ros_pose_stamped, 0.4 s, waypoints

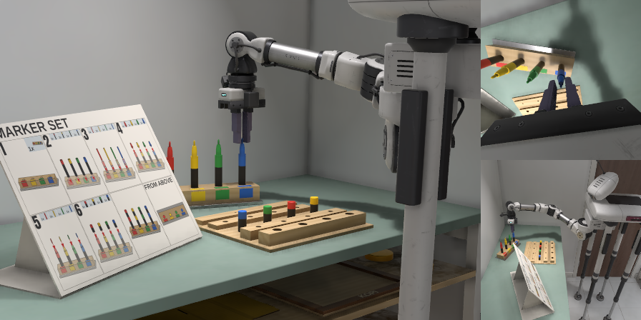R 837 -115 158, -1 1 -100, -1 -100 -1, 18. Base. Camera -597 1136 429, 74 -65 -17, -66 -76 1
pose: {position: {x: 0.8370, y: -0.1147, z: 0.1575}, orientation: {x: -1.000, y: 0.004, z: 0.006, w: 0.007}}
gripper: {position: 0.0178}
base: {forward: 0.0000, left: 0.0000, turn_left: 0.000}

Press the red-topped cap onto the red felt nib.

pose: {position: {x: 0.8349, y: -0.1140, z: 0.1756}, orientation: {x: -1.000, y: 0.004, z: 0.007, w: 0.004}}
